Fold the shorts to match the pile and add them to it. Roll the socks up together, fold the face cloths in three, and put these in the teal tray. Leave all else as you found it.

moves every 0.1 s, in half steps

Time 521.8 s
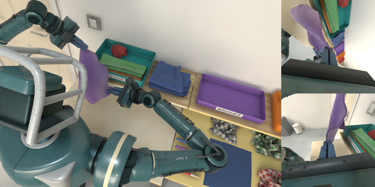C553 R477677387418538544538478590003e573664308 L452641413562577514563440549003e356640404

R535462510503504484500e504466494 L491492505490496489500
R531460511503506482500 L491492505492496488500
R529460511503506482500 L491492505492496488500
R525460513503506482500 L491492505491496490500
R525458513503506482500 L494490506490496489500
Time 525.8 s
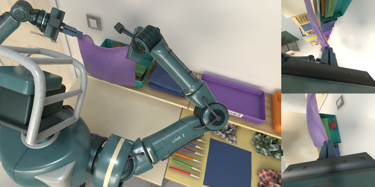C553 R499632403477574563526443577003e563628330 L449632420588547505526442577003e343651398

hold
hold
hold
hold
hold
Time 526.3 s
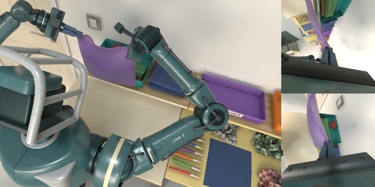C553 R499632403477574563526443577003e563628330 L449632420588547505526442577003e343651398

hold
hold
hold
hold
hold
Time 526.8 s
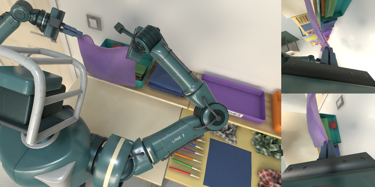C553 R499632403477574563526443577003e563628330 L449632420588547505526442577003e343651398

hold
hold
hold
R504496507 L501494510499502498500
R510492518504498501500 L504488518501504496500
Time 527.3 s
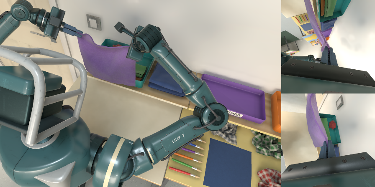C553 R500631404477574563526442577003e563628330 L449631422589546504527442577003e344651398

R514488529507498502500 L507484527501504491500
R518484534507498502500 L509482535501506489500
R519484540507496502500 L510480543502508487500
R521486546507496502500 L511480547503506489500
R521490550506498500500 L512484551504504492500
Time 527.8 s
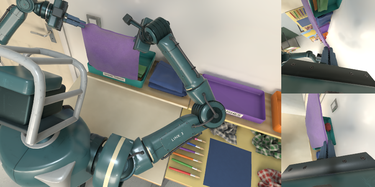C553 R505628415473570566525439575003e563630332 L452626432593538499526439575003e350653402

R519494551506500500500 L514490550
R517498551 L517496551503500497500
R517500551504500499500e487496519 L517500551504498499500e530492513
R517500551506500498500 L518500553504498499500e530490513
R516498549506502498500e496496506 L517498551506498498500e534490514
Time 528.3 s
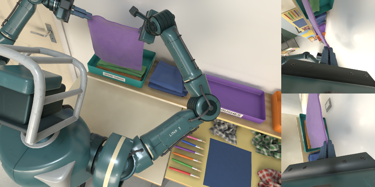C553 R509627428474567569525436572003e560630337 L456626446593536499525436573003e359651407

R519500551504502499500e483502525 L517500551e536492513
R519500551504500499500e485508520 L518500553503498497500e538492513
R517502551504500499500e480502528 L518500553503500497500
R516502549 L517504551504500499500
R516512547 L516510547
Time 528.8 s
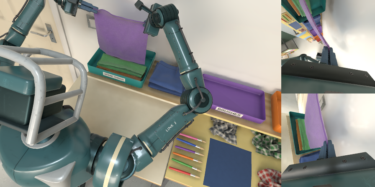C553 R514628442474566570524434571003e555630344 L461627460594535500525434571003e370649410

R515520546 L515518546500498500500
R513524540500500500500 L514524542496498501500
R511526534498500501500 L512526536
R508522525 L509522527498500501500
R506516519498502501500 L504516520
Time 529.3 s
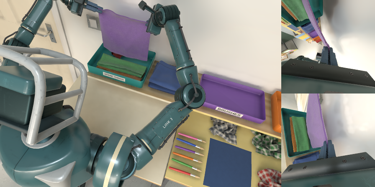C553 R517634451474567569525435572003e551633350 L464633469593536500525435572003e379648412

L503508509
L501502504500498500500
R502500499 L500500500
R502500499
hold
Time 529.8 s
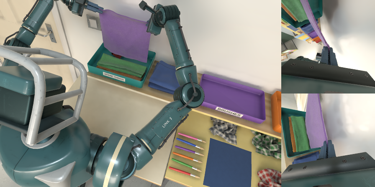C553 R518635451474567569525436572003e550633350 L464633470593536500525435572003e380648412

hold
L498498501
L499498503
hold
hold
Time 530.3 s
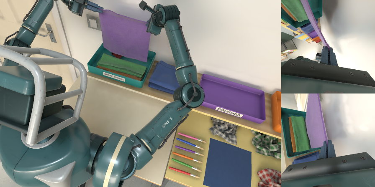C553 R518635451474567569525436572003e550633350 L464633470593536500525436572003e380648412

hold
hold
hold
hold
hold
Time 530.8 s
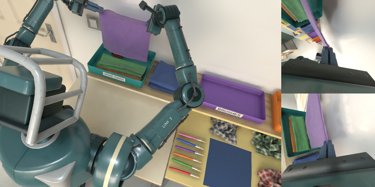C553 R518635451474567569525436572003e550633350 L464633470593536500525435572003e380648412

hold
hold
hold
hold
hold
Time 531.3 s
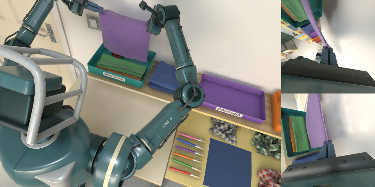C553 R518635451474567569525436572003e550633350 L464633470593536500525435572003e380648412

hold
hold
hold
hold
hold
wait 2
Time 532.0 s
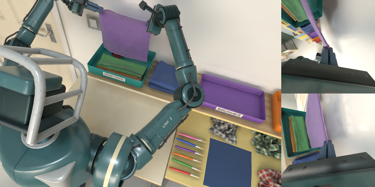C553 R518635451474567569525436572003e550633350 L464633470593536500525435572003e380648412

hold
hold
hold
hold
R500506500 L500506500
R500514500 L500514500498500501500
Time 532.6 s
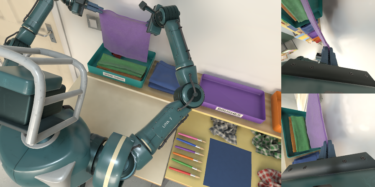C553 R518635451474567569525436572003e550633350 L464634470593536500525436572003e380648412

R499522498497500499500 L497522499
R499526496496500501500 L496528495496500501500
R496526487494500502500 L494528487494500502500
R492524477491498503500 L492524477491500503500
R490520470489498504500 L490518470489500504500
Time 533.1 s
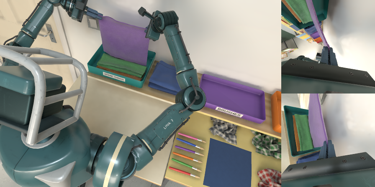C553 R516642448472571565526440576003e552636349 L463640466593538498526440576003e376653411

R489516466489500504500 L489516468489500504500e468512494
R489514466489500504500 L489516466489500504500e466506494
R489516466489500504500 L489516466489500504500
R489518468489500504500 L487516468489500504500
R489518468489500504500 L489518468489502504500
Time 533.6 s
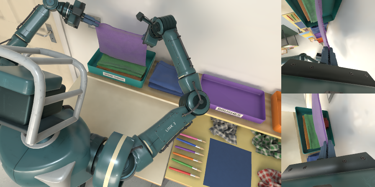C553 R513646439470576558528449581003e556638346 L460645457591541494528449582003e368656409

R490522470489500504500e511502488 L490520470489502504500
R491526473489500504500e509500489 L491526473489500504500
R493528479489498504500 L493530479491500503500
R494532483489500504500 L494534483491500503500
R495534485489500504500 L495532485491500503500
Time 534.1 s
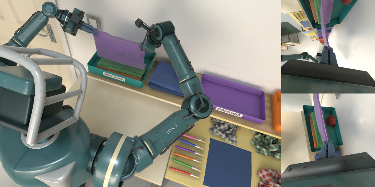C553 R511654433468580551530458586003e558639343 L458652451590543491529458586003e362660407

R494534483491500503500 L494532483489500504500
R495530485491500503500 L495530485491502503500
R496528487491500503500 L494528487491502503500
R497522491492500503500 L495524491492500503500
R497516492494500502500 L497518492
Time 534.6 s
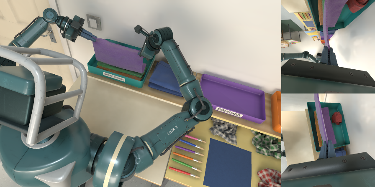C553 R510661430466583545531465589003e559643343 L456659448589544487530465589003e359664406

R500510494 L501510496498500501500
R501504497 L499502498
hold
hold
hold
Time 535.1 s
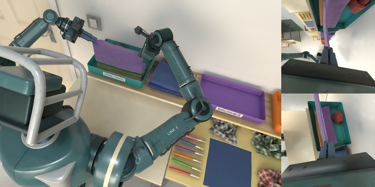C553 R510662429465583544531466589003e559643342 L456660447589544486530466589003e359664405

hold
hold
hold
hold
hold
hold
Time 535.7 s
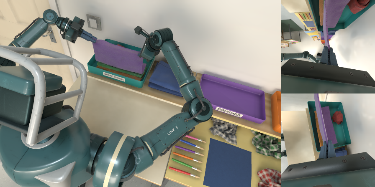C553 R510662429465583544531466589003e559643342 L456660447589544487530466589003e359664405

R502504506 L502504506500498500500
R504508511 L504510511500496500500
R506514517 L506516519498494501500
R507518521 L508516523498492501500
R509520527502500499500 L509518527503490501500
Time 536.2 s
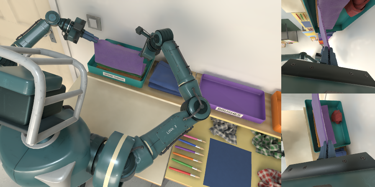C553 R511665433465583544531466589003e558644344 L458663451589544491526466590003e360665406

R509520528504500499500 L509520528505490503500
R510520530504500499500 L510522530505490503500
R510522530503500497500 L510522530505490503500
R510522530505500496500 L510522530505490503500
R512522530506500498500 L510522530505490503500
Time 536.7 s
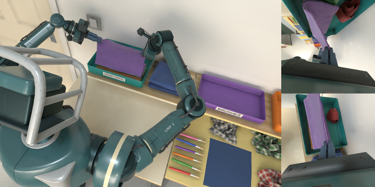C553 R514670441467582547530462587003e556647348 L461669459589546500519462590003e363666407

R511520528504500499500 L511520532505490503500
R510520530504500499500e490502509 L511520532505490503500
R510522530506502498500 L508520531506490504500
R510520530 L508522531506490504500
R509522528504500499500 L510522530505490503500
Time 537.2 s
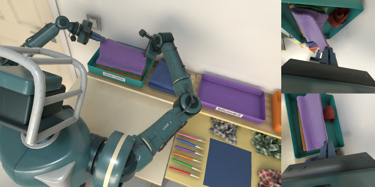C553 R517676449467580550530458586003e553649351 L464675468587549510513458590003e367667408

R512520530506500498500 L510520530505490503500
R511522528506500498500 L508522531505490503500
R509524527504500499500 L509522527505490503500e509498503
R507526521 L505526522504490505500
R505524515502500499500 L504524518502492506500
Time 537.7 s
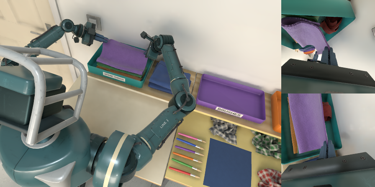C553 R519682456468579553529455585003e549652354 L466681474584551519507455589003e370667409

R505520509 L504522511
R504516505 L502518506501496502500
R501510504
L498502501501498502500
hold
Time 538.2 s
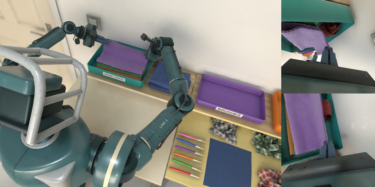C553 R519685457468579553529455584003e549654355 L466684475583552521506454589003e371668409

hold
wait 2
R501502496 L499504496498500501500
R499508490499502498500 L497510491499502503500
R495516485497502499500 L493516485499502504500
R494518481497502499500 L492520482499502504500
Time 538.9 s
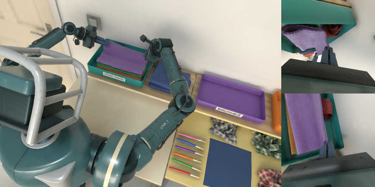C553 R519687455469579553529455584003e550655354 L466686474582554520508455589003e370668408

R492518477497500499500 L492520475497504503500
R492518475497500497500 L491518472497506503500
R493516471497502497500 L490516470499506503500
R490514470497502499500 L487516468499508504500
R490512470497500499500e517496482 L487514468499508504500
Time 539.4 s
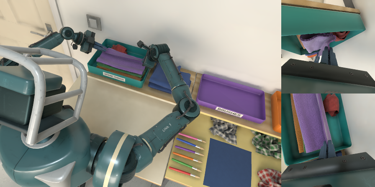C553 R516691448471581551530456585003e554657349 L463691466581557515514457589003e365670406

R490512470497500497500 L489514468499508503500
R492510469 L489514466499508503500
R490510470497502499500 L489512466499510503500
R491506472497502499500 L490508470500510500500
R492504475 L491506473500508500500
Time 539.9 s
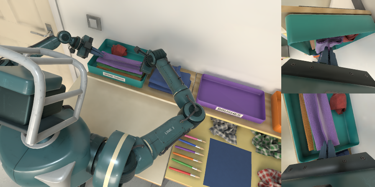C553 R514694440473582550530458586003e558656345 L460694457581558508521458588003e360672404

R494504481499500498500 L491504478500506500500
R495504485 L494504483500506500500
R497502491 L497504491
hold
hold
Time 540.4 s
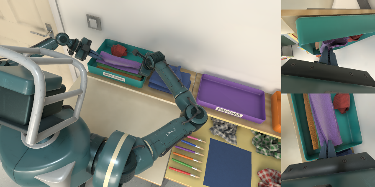C553 R513695437474583550529458586003e560656343 L459694454581558505525458587003e358673403

hold
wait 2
R500498500498500501510 L499498498498500501510
R499498498496500501512 L499498498496500501513
R499498496494500502500 L499498496494500502500
R498498494492500503504 L499498496492500503503e501488504
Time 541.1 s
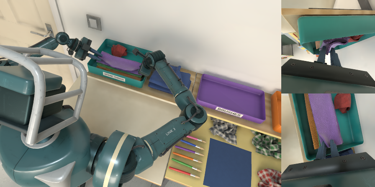C553 R512694436473584547530461587019e559656343 L459694453581559503525461589019e358673403

R497496492489500504500 L497498492489500504500
R497496491487500504500 L497496491487502504500
R496494489489500504500 L497492491489502504500
R495488485491500503500 L497488491491500503500
R495480485492500503500 L497480491492500503500
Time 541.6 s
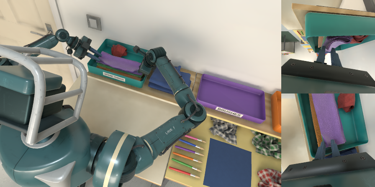C553 R511692433470587539531471590019e558655345 L458692451579562497526471592019e358670404

R496472487494500502500 L497472491494500502500
R496460489 L497460492
R497448491500500500503 L497450492500500500503
R497442491502500499500 L497440491502500499500
R496442487504500499500e501468497 L496440487504500499500
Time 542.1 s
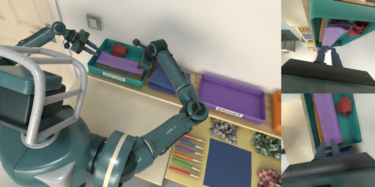C553 R510680430470587538531471591022e558650344 L457679449579562497526472592022e358665405

R495448485504500499500 L494448483
R495458485504500499500 L496460482504502499500
R497476491 L499476490
R499492496 L499492496502500499500
hold
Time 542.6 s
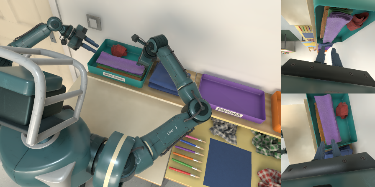C553 R510672428471587540531469590022e559646343 L456672446579561498526469591022e356662404

hold
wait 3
L502500499
hold
hold
hold
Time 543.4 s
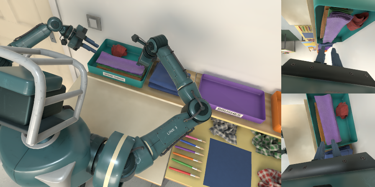C553 R510673428471587540531469590022e559646343 L456672446579561498526469591022e356663404

R502498487501500497507 L490500489505504503507e488488496
R505496471501500496520 L480500473509506508520e475486489
R510492453503502495500 L469498458515510512500
R510490442503502495525 L462500449520512515528
R512488433502502493500 L454500444525514517500
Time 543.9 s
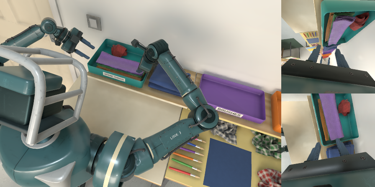C553 R511671417475587542531466589055e564645336 L449672437573568500536461584053e349660401

R514490426503502491523 L450500437525516519526
R515490424503504491500 L449498435525518519500
R515488424502504493524 L451498434523518520524
R513488424502502493500 L450498437523516520500
R513488424501502491520e520492439 L450498437523516520520
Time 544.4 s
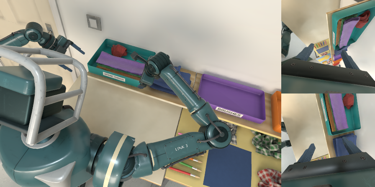C553 R515668397483588545530461587095e570644321 L435671420561579508555451567095e337656393

R512488429501502491500e515488442 L453498440523516518500
R511490437502502493511 L457498447520514517511
R509494451503502495500 L465498459517512513500
R507496464501500496500 L475500470512508511500
R504496482 L489500485
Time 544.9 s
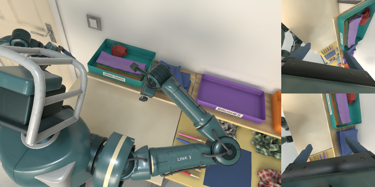C553 R517666383489587547529457586110e573643308 L426671408552584515568448552110e329653385

L496500495501502502500
R500500500
hold
hold
hold
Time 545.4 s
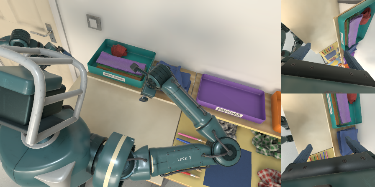C553 R517665383489588547529458586110e573643307 L426671408552584514568449552110e329653385

hold
hold
hold
hold
hold
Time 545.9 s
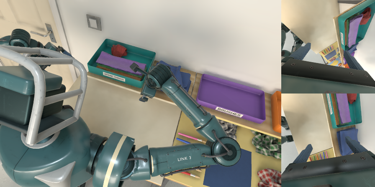C553 R517666383489588547529458586110e573643307 L426671408552584514568449552110e329653385

done
